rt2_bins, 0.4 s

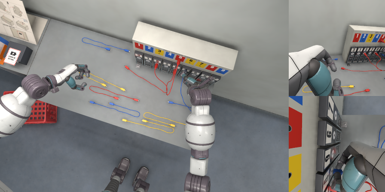R 831 -6 128, 45 79 -41, 4 -48 -88, 1, tips 25 42 133, 27 70 135, 9 56 79. L 552 434 267, 7 -60 -80, -98 -20 6, 13, tips 24 -34 134, 26 -82 135, 9 -54 93. Base. Camera 463 57 1286, 14 7 -99, 43 -90 -1

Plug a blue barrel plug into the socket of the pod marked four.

0 127 129 128 127 130 122 255 130 139 120 130 118 119 128 128 128 128 128 128 128 128 128 227 128 128 128 128 128 128 128 128 128 128 128 128
